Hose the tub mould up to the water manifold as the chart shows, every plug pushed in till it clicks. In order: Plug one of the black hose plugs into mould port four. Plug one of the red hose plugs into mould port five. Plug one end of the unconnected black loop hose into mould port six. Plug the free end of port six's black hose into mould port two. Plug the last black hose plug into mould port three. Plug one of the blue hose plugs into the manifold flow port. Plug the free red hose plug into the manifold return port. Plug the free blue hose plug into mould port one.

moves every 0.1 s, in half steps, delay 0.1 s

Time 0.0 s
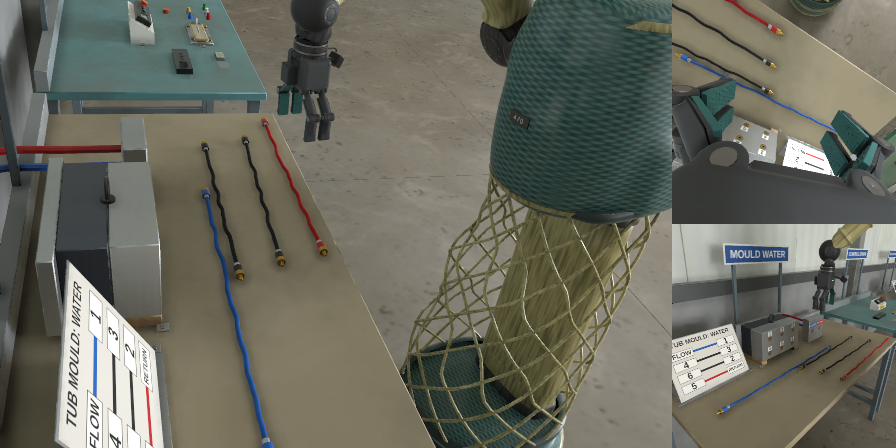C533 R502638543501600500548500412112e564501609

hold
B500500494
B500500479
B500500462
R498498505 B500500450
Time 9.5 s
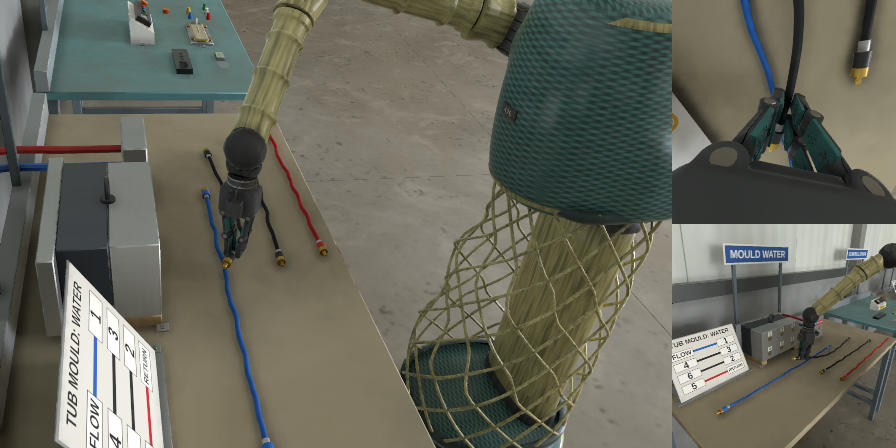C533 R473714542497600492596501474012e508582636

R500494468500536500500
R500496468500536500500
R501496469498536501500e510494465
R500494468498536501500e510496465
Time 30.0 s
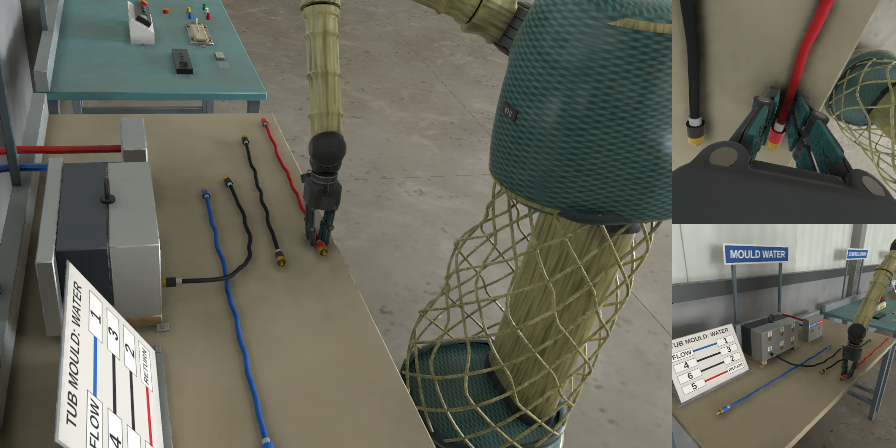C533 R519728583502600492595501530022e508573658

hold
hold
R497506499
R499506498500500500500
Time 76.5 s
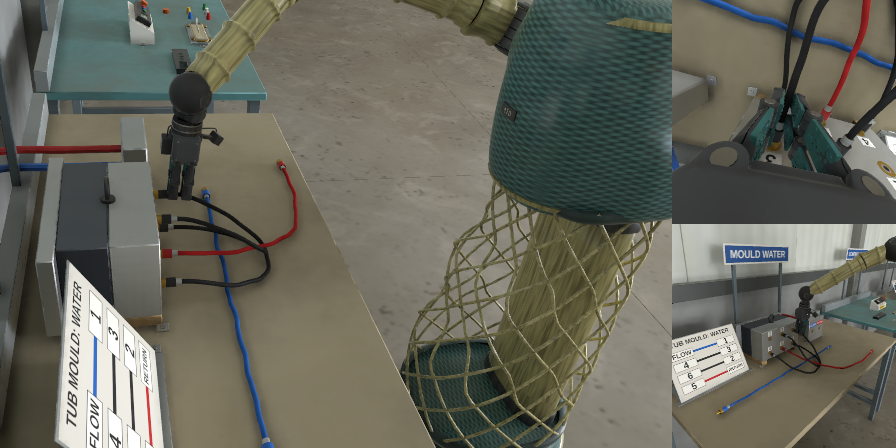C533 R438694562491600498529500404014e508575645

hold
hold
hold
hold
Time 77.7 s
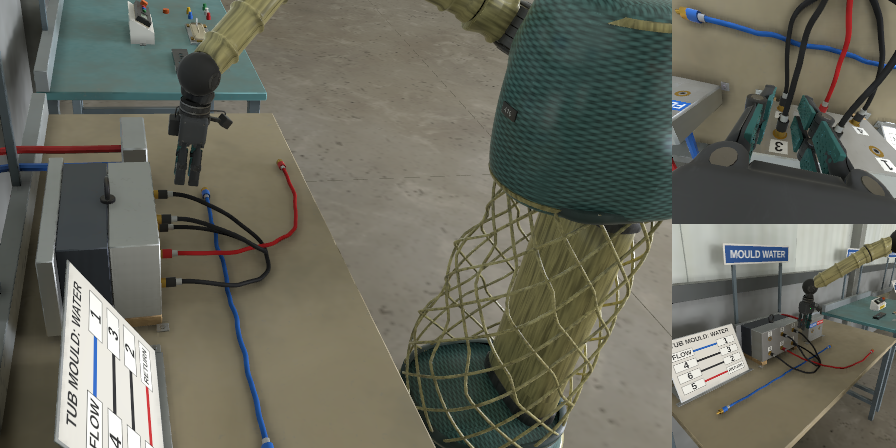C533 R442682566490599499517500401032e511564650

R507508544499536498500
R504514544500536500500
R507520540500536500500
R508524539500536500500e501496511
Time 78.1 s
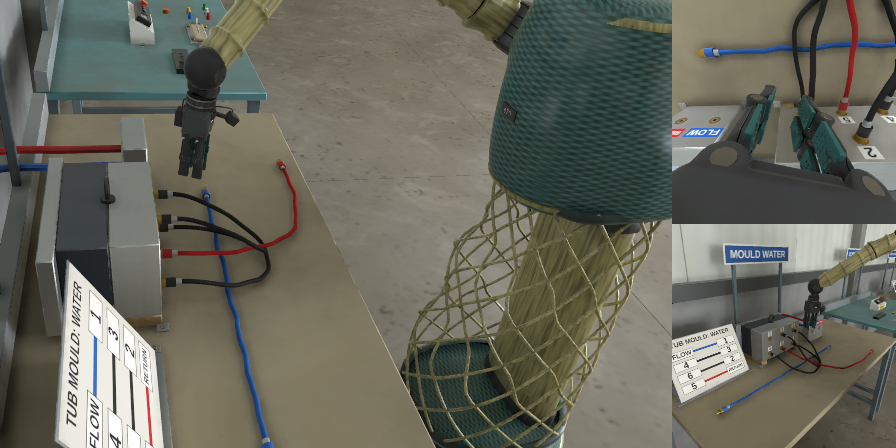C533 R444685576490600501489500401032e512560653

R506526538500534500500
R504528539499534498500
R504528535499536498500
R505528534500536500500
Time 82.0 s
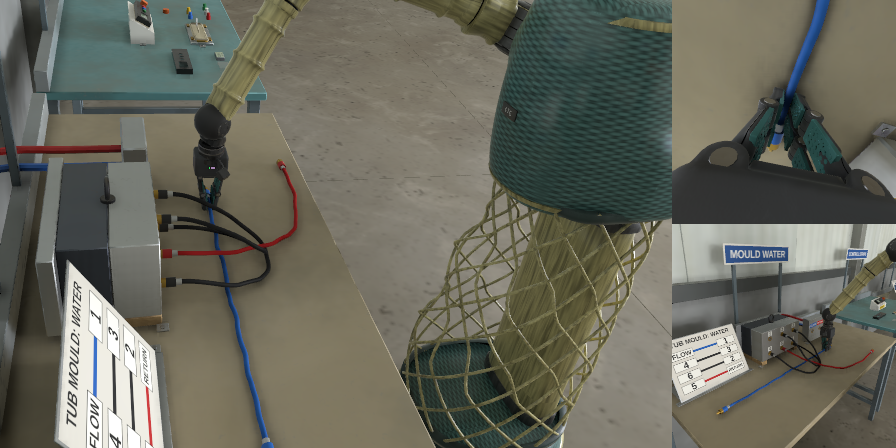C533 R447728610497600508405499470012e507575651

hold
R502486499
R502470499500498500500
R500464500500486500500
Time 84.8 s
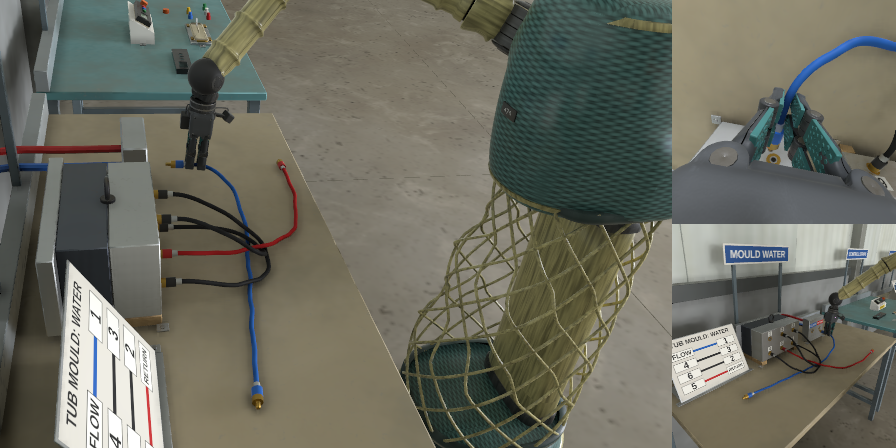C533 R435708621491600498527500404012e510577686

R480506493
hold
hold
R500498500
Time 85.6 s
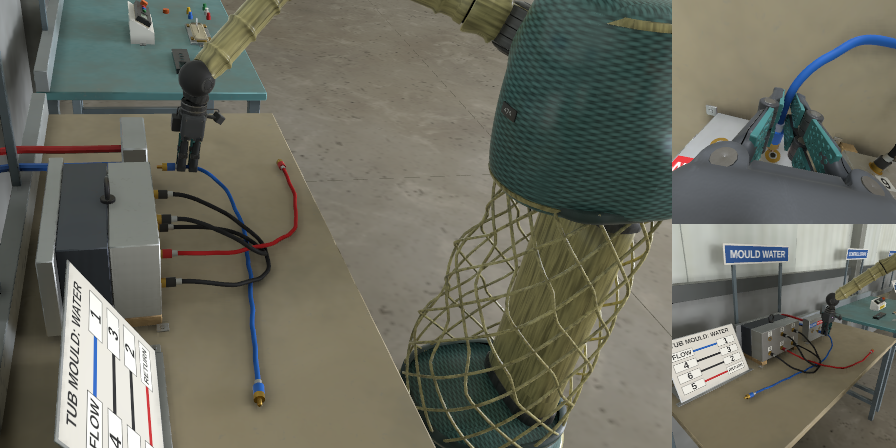C533 R431709620491600497529500404012e509579685

hold
hold
hold
R495502491
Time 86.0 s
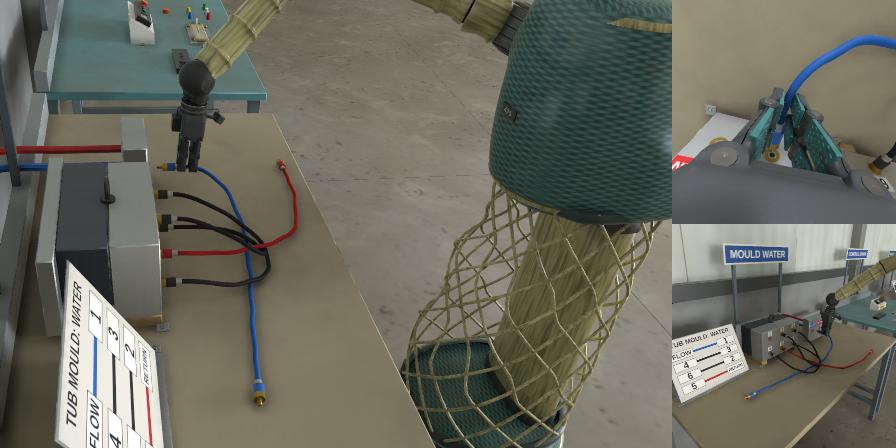C533 R431709620491600497530500405012e509579685

R488504486
R484504484
R486504487
R488502491
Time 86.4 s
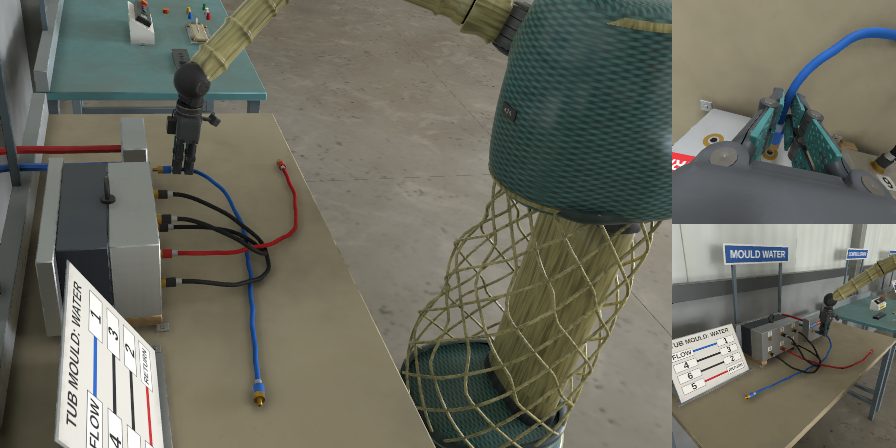C533 R428710617491600498530500405012e508581681

R489502493
R490502494
R491502496
R491500496e497512499
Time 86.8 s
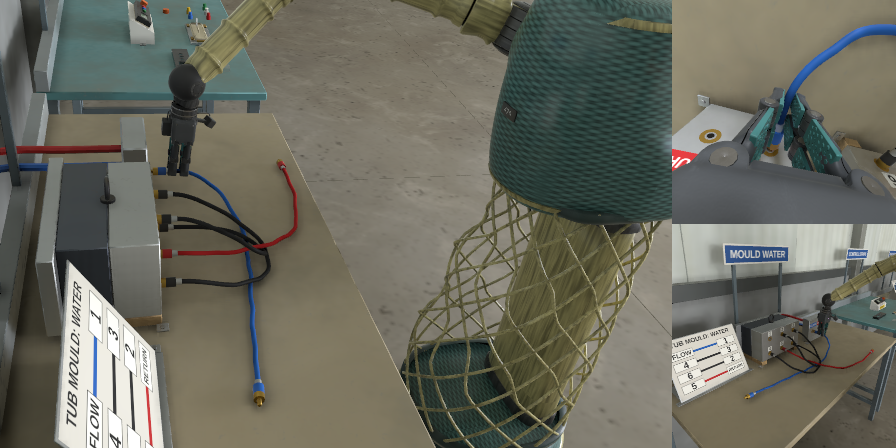C533 R425711616491600498530500404012e507583679

R491496496
hold
hold
hold
R488496495
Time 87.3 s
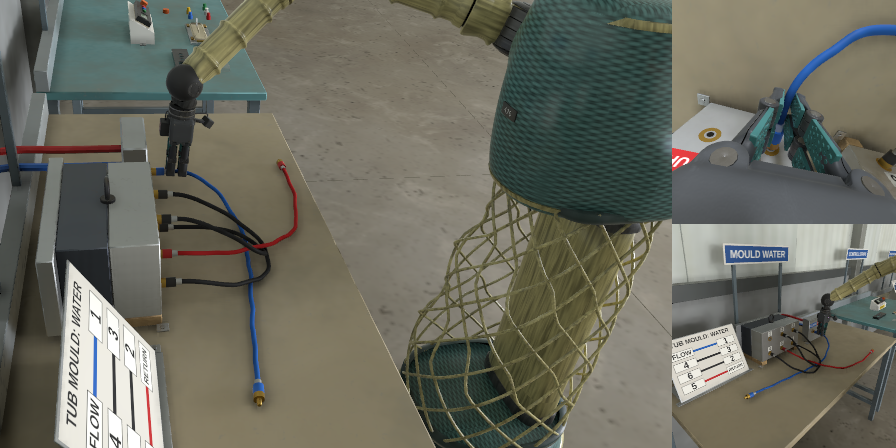C533 R425711616492600498530500404012e507585679

R483496494
R483496494
R480496493499500503500
R480498493
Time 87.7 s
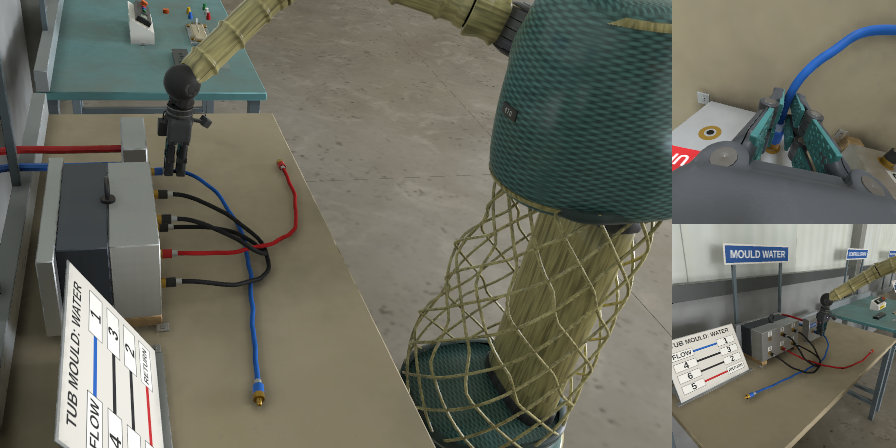C533 R423711616492600498530500404012e506586678

hold
hold
R492498498499500503500
hold
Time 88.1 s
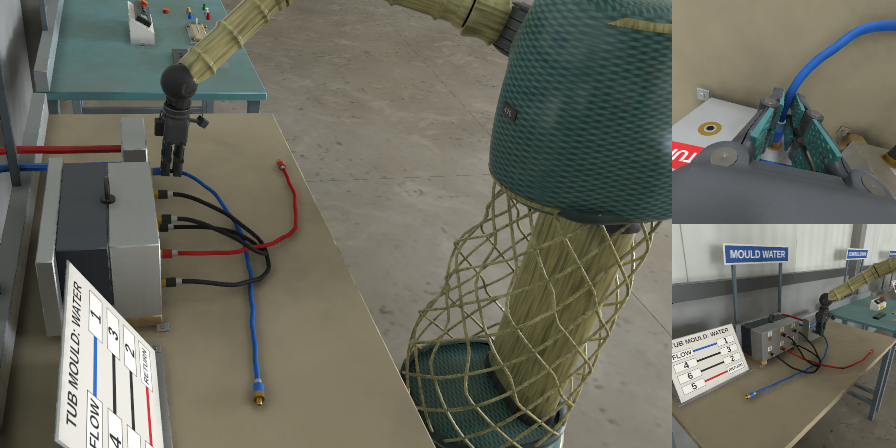C533 R422711615492600498529500404012e506586677

hold
R499498498
R504498500
R507498501
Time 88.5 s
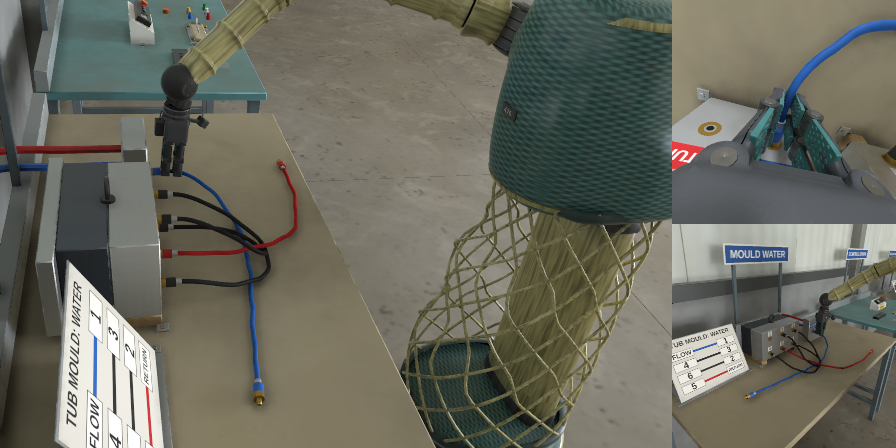C533 R422711615491600498529500404012e506586678

hold
hold
R505496502500500500520
hold
hold
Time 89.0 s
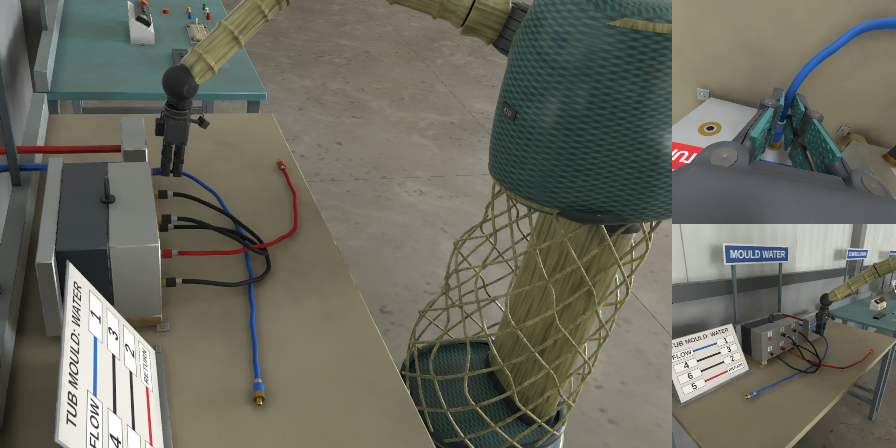C533 R422711615490600497529500404019e506585678

R502498499
hold
hold
hold
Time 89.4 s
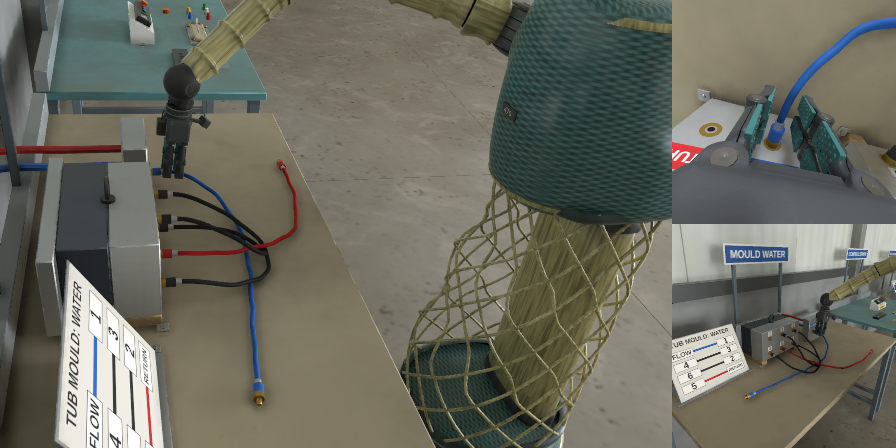C533 R422711616490600497529500404032e507585678

hold
R505484502
R512466505
R528454514500506500500e514458529
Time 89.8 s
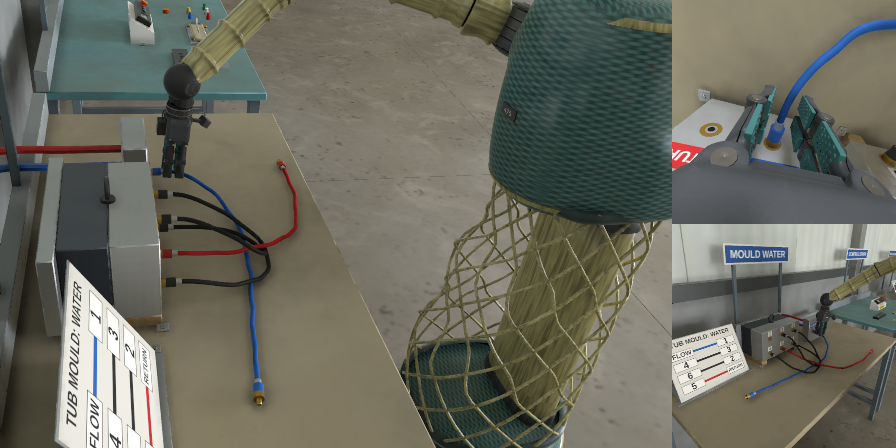C533 R423709616490600497529500404032e507582679

R545454523500514500500e519448538
R554468529499524498500e521446534
R555488533499532498500e520452528
R556506535501536497500e516464521
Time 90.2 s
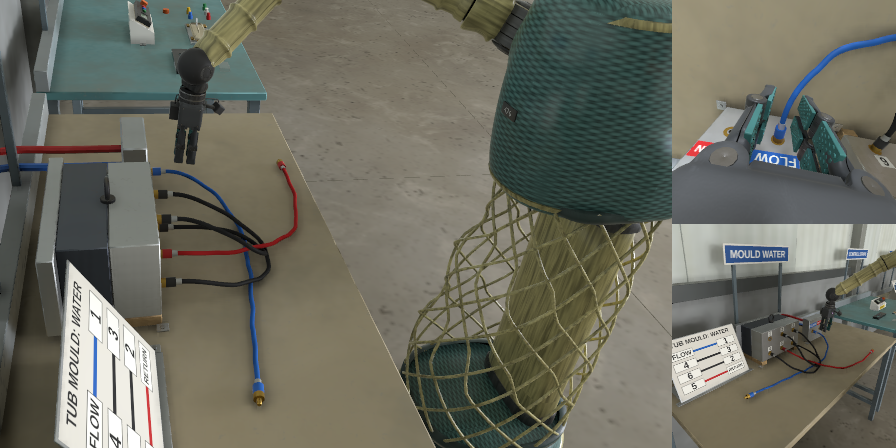C533 R433701621490599498515500401032e512570687

R555510536502536499500e516464516
R555512536500536500500
R555510536499536498500
R555510536499536498500
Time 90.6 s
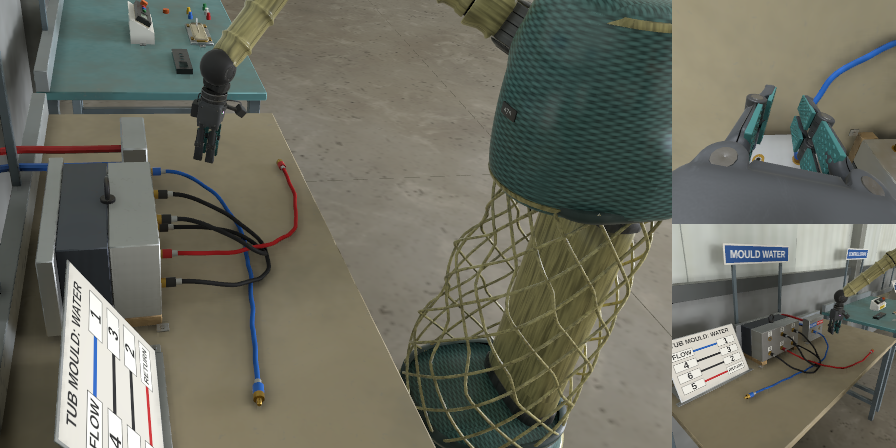C533 R445703629490599501488500401032e515563690

R554510534499534498500e515470505
R555510536502534499500e514472504
R555510536502534499500e513470499
R555512536499536498500e511470496
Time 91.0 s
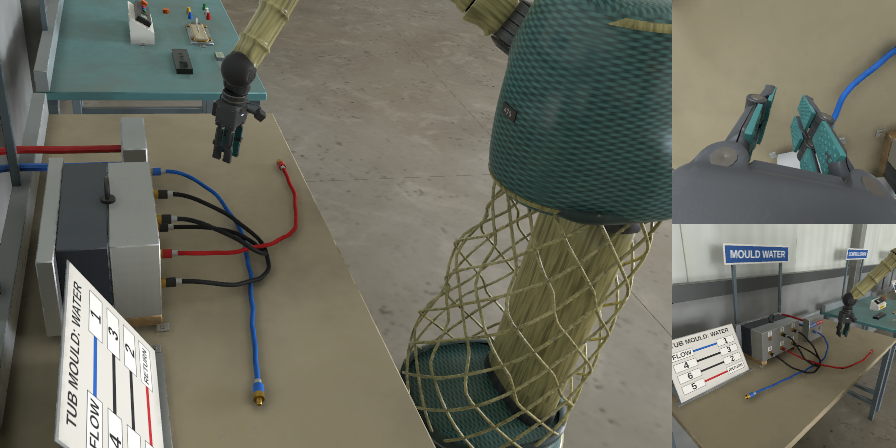C533 R457705637490599503462500407032e519555690

R554512534499536498500e512470493
R554510534500534500500e511472487
R554510534500534500500e512472489
R555510536501534497500e508476486
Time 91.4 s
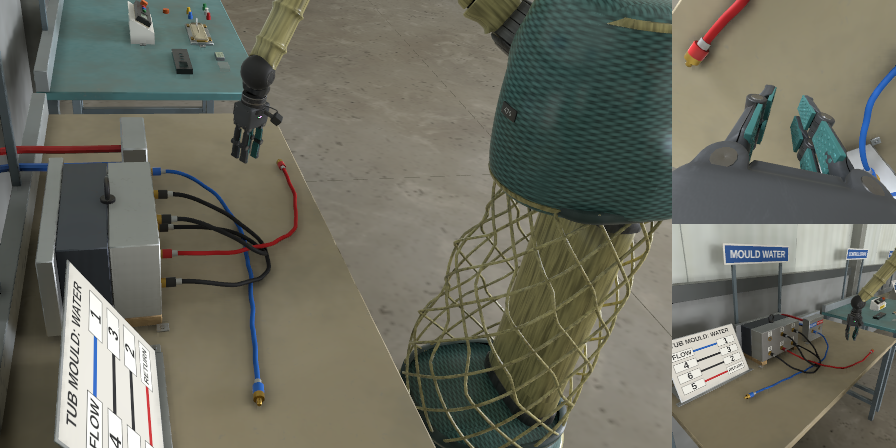C533 R469708645492600505439499421032e521549688

R555510536501536497500e508476482
R555512536500536500500e508476477
R555512536500534500500e507478475
R554510534500534500500e506480469
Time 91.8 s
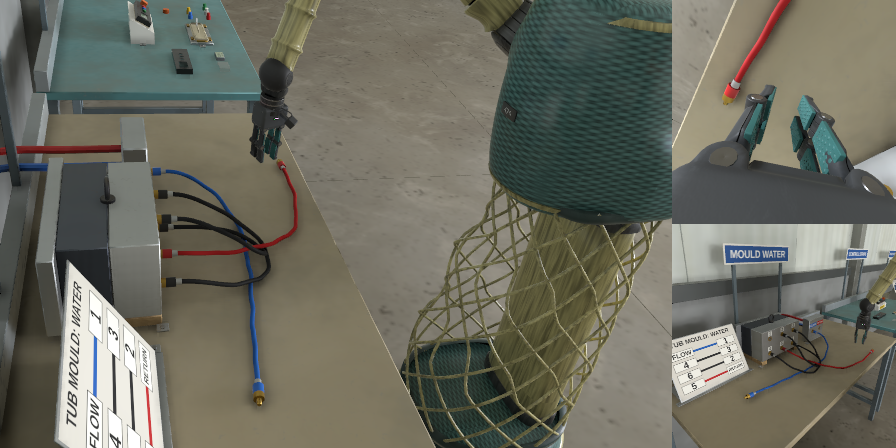C533 R481711653493600507420499440032e523543683

R554514534502534499500
R554522534501530497500
R547526531499526498500
R532530521500516500500
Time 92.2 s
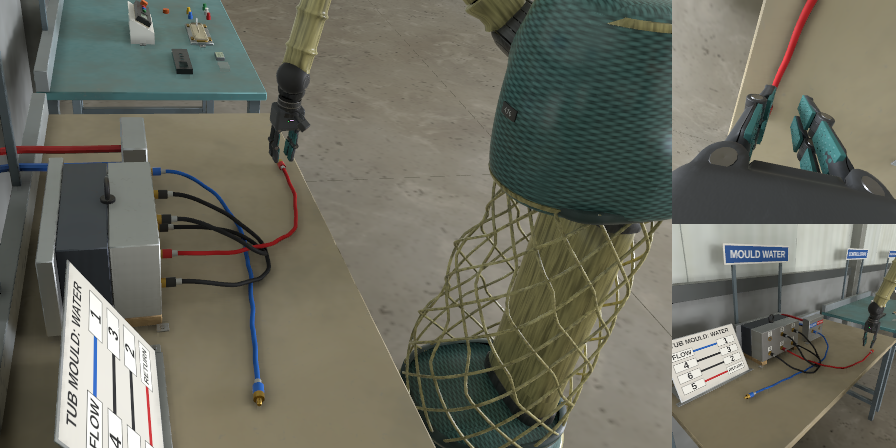C533 R492715661496600508408499462032e523541674

R514528508e485516465
R505516502e491514489
Re498504501
hold
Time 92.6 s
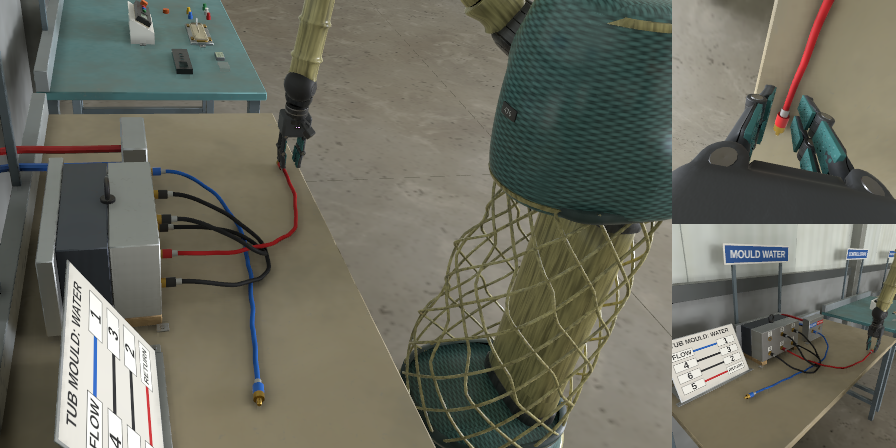C533 R495719663496600508406499466032e521544669

hold
hold
hold
R500500500
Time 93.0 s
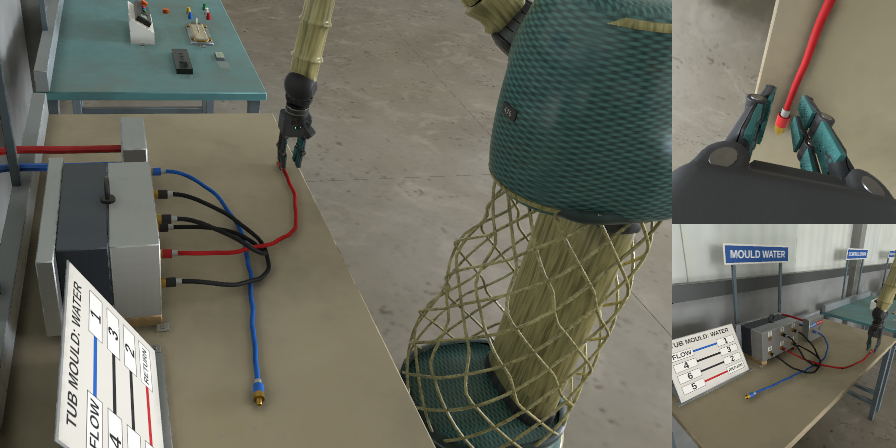C533 R495719663496600508406499466032e521543669

hold
hold
hold
R498510497500500500490
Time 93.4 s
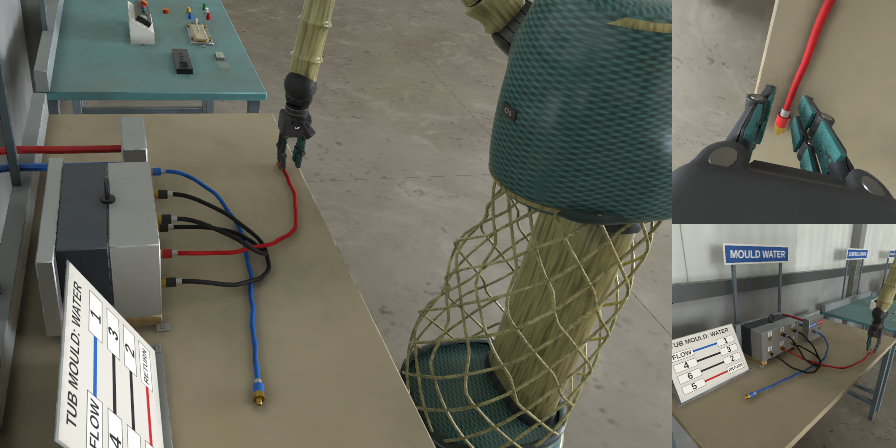C533 R495719663496600508406499466032e521544670

R494524494
R492534493500498500500
R493534495
R499528498
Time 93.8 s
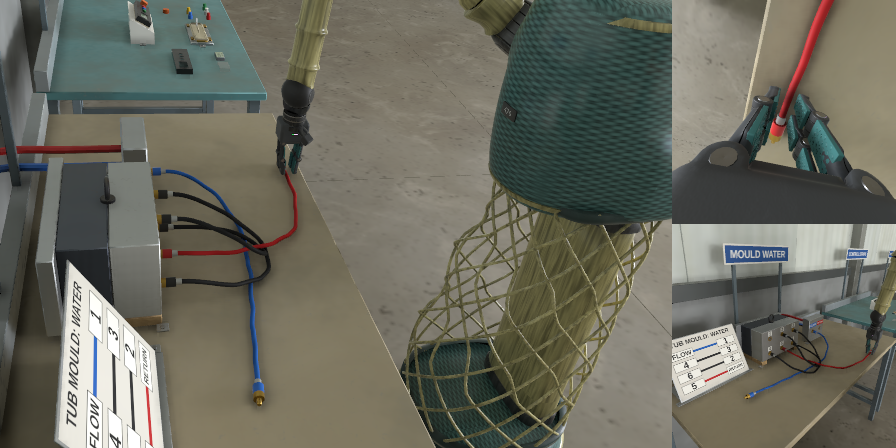C533 R494726662496600508406499465022e517549665

R502518499
R500508500
hold
hold
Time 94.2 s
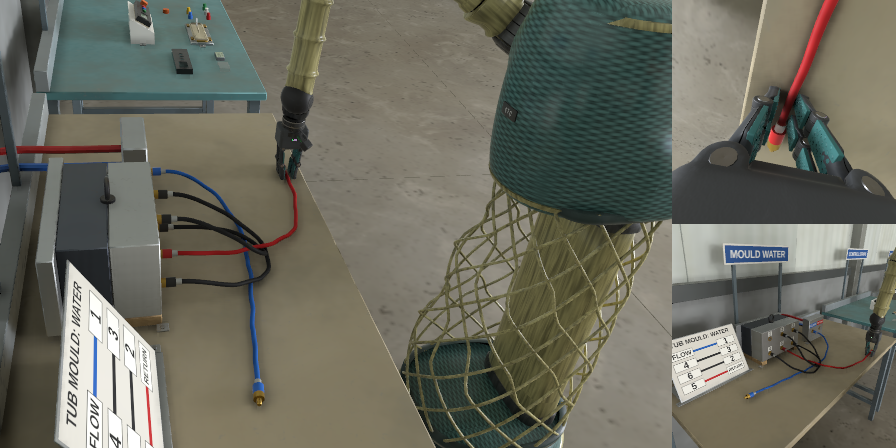C533 R494728662496600508406499465022e516551663

R497502499500500500478
hold
hold
R500502500
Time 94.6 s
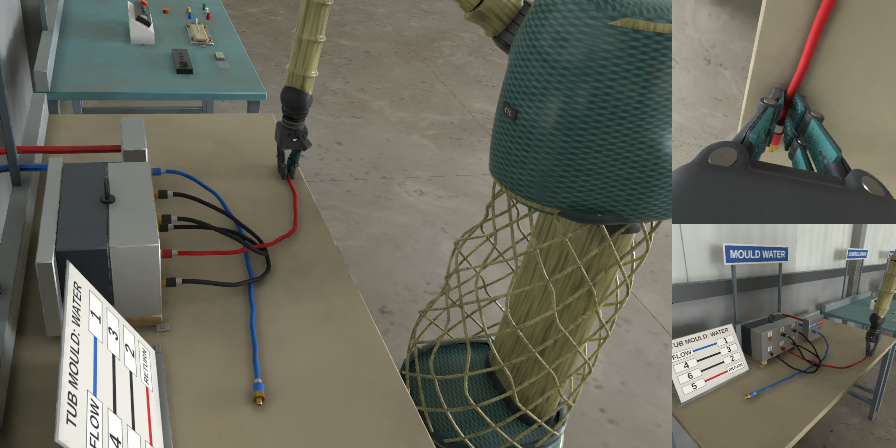C533 R494728662496600508406499465012e516552664

hold
hold
hold
hold
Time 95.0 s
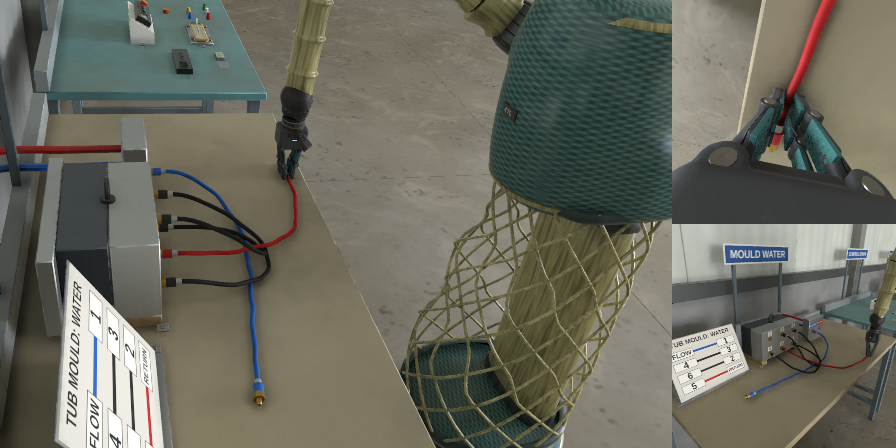C533 R494728662496600508406499465012e516552663

R500484500
R499466498500496500500
R489448497500486500500e525462560
R480442493500476500500e529466583
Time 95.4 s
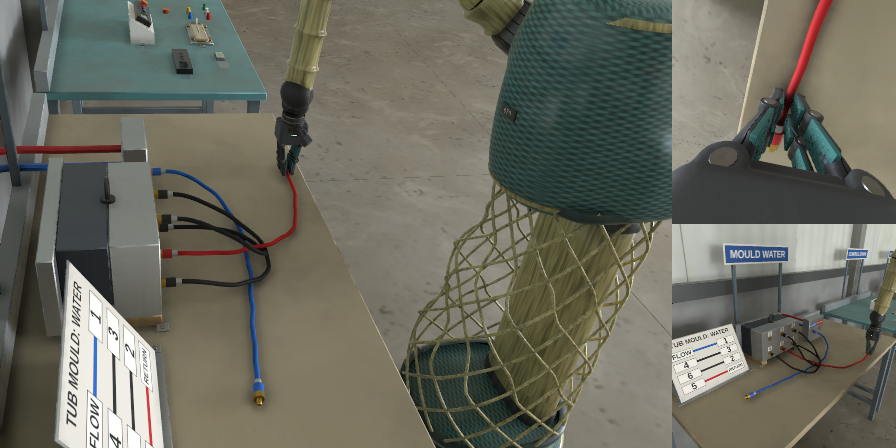C533 R493722661496600508408499460012e519546669

R466450489502470499500e525480589
R456464488502466499500e516498576
R448478486500464500500e507512565
R444486483501464502500e501520555
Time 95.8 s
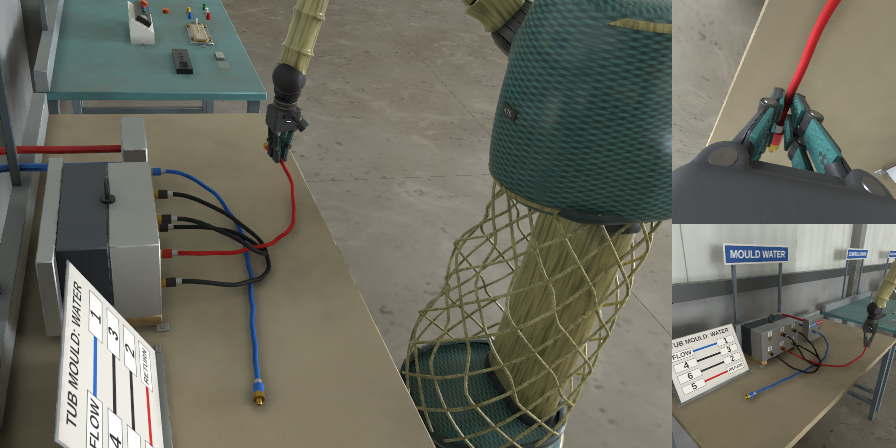C533 R483713659494600507421500439012e523545686

R447490484501464502500e498526545
R447488484500464500500e497526536
R446490482500464500500e497524531
R446490482499462503500e494530531
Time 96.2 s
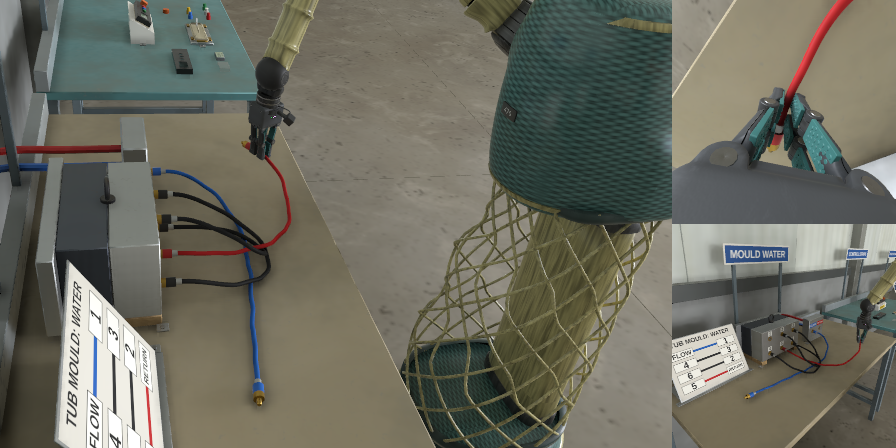C533 R471711655493600506441500419012e522551695

R447492484499464503500
R444490483500464500500
R447492484500464500500
R446490482501464502500e494530517
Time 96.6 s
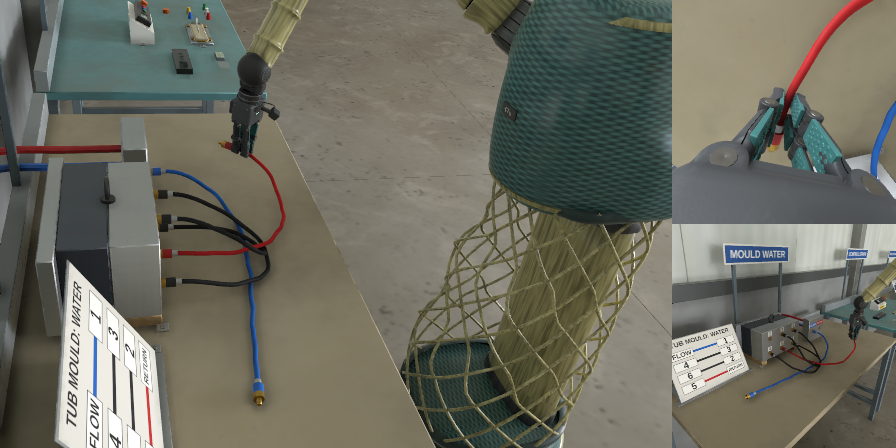C533 R459710652492600503466500406012e521558700

R447490484501464502500e493534516
R447490484501464502500e491534512
R447492484500464500500
R447492484500464500500
